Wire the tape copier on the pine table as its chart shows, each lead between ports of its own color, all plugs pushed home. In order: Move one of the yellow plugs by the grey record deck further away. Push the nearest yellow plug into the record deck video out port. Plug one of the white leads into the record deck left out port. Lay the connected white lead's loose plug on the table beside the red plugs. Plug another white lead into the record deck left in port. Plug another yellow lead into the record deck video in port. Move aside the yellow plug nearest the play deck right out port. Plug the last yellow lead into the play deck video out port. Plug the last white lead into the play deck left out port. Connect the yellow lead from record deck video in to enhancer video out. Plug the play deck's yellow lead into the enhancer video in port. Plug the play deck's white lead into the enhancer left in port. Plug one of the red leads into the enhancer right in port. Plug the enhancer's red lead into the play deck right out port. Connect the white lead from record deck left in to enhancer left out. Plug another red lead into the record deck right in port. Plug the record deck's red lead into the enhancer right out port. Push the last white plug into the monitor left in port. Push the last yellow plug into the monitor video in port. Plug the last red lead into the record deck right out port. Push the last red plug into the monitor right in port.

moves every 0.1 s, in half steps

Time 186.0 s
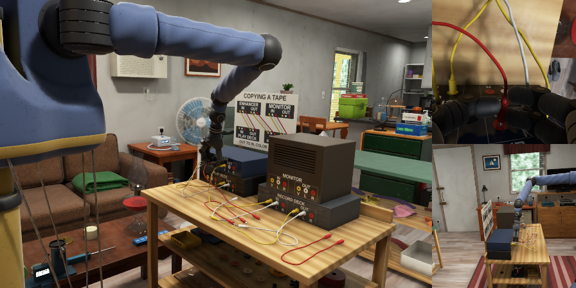C510 R496597660491595529436472572008t500484659i515514660m485514660e539470541

R490508497503506497500t500497500m500503500
hold
R498504499500500500500m500502501
Rt500505500i500496500m500498501
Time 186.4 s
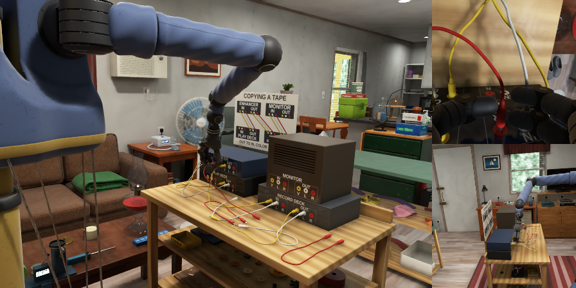C510 R495598659493595531438471573013t500481658i515517660m485516659e539471541

R498504499i500495500m500496501
Rt500505500i500495500
R498504499t500499500i500495500m500501500
Ri500495500m500501500
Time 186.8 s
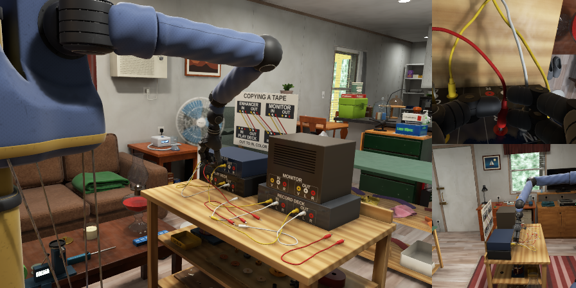C510 R495598659492595531438471573006t500485659i515512661m485514660e539471540

Ri500494500
Ri500494500
Ri500494499
Rt500504499i500497498m500498500
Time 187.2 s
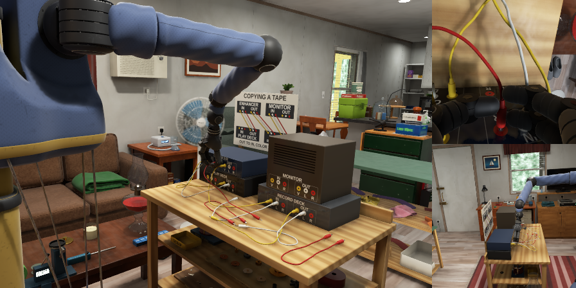C510 R495598659492595531438471573005t500483659i515507661m485514660e539471540

Rt500509496i500494496m500494498
Rt500514492i500491493m500490495
Rt500514492i500489493m500490495
hold
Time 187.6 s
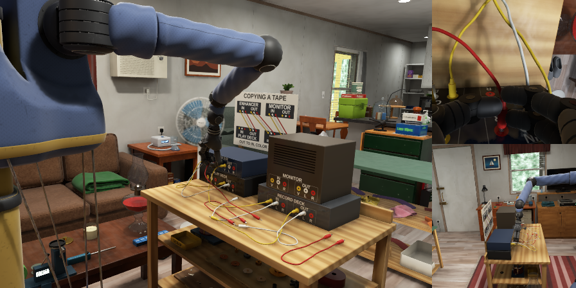C510 R495598659492595531438471573000t500487657i515505660m485513659e539471540

hold
R499502502
R505500506
R509498511
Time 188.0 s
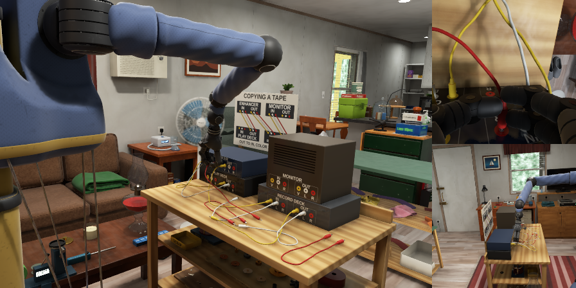C510 R496598659492595531438471573000t500487657i515505660m485513659e539472540

R514498515e495490509
R516498515
R515498513
hold
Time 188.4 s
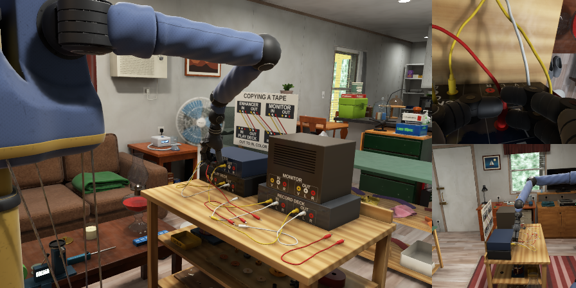C510 R497598660492595531438471573000t500487657i515505659m485513659e538471541

hold
R501500503
R496500499t500511494
R494502498t500507497i500496497m500494497
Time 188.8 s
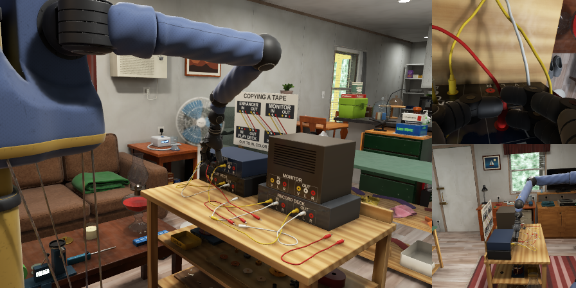C510 R497598660493595531438471573000t500487657i515505659m485513659e538471541

Rt500497500i500508499m500502499
Rt500491502i500515500m500508500
Rt500490503i500515501m500509501
Rt500490502i500510501
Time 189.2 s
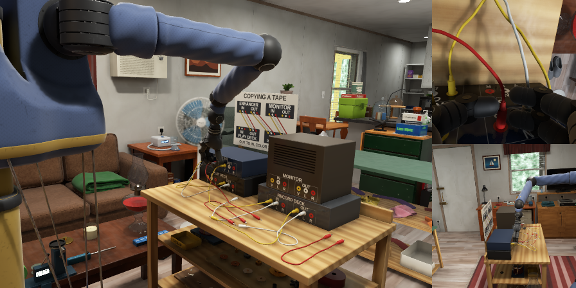C510 R496598660493595530438472573014t500481658i515518660m485518659e538471541

Rt500492502i500504501m500505502
Rt500494501m500505502
hold
Ri500499500m500505502
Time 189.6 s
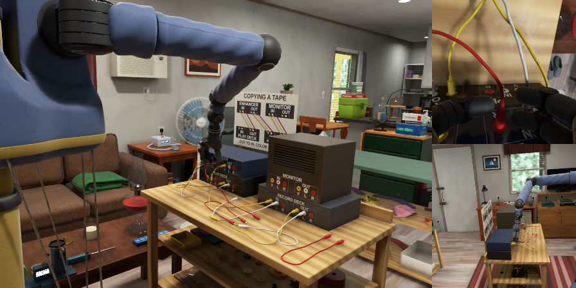C510 R496598660493595530438472573022t500477659i515522661m485520659e538470541

Rm500505502
Rt500496500m500505502
R499500496m500505502
R494488486t500496501
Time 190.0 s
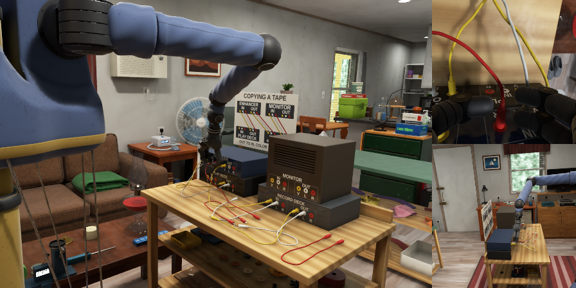C510 R496597660493595530438472573024t500475658i515521660m485523660e538470541

R492472470500500500500t500497501m500504502
R504460447500506500500t500499501m500499500
R517460426498512499500t500501500m500497499
R531472413494524500500t500503500
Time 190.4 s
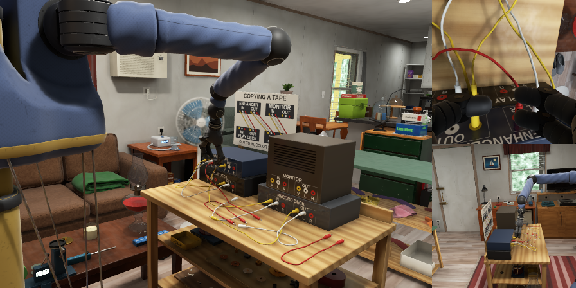C510 R498590649495595531442472576026t500474659i515521660m485524661e544466531

R538484409492534500500e527476441
R542494410489544501500t500502500
R542500410489548501500m500499500
R543502409487550500500
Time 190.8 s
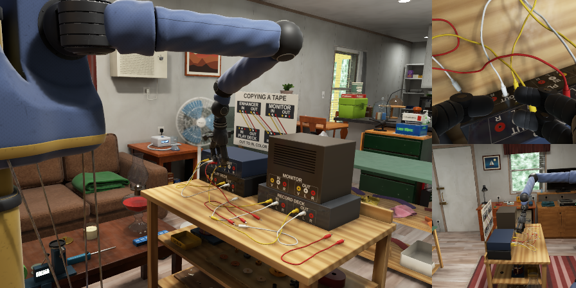C510 R508588627504597524471478593023t500476659i515521660m485522660e549464518

R543502407487550502500
R543502407489552503500e516488448
R543502407488552505500
R545500409488550505500
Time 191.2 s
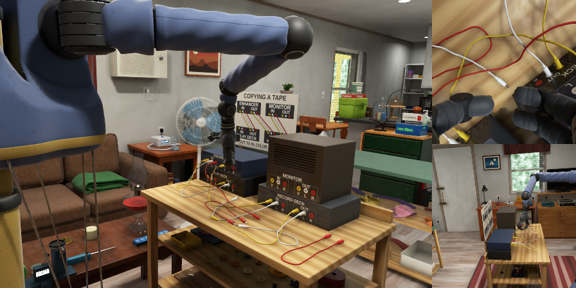C510 R517588610508598516504484599022t500477659i515521660m485521660e553463505

R545502409488552505500
R545502407489552507500
R545502407491552508500
R545500407491550508500
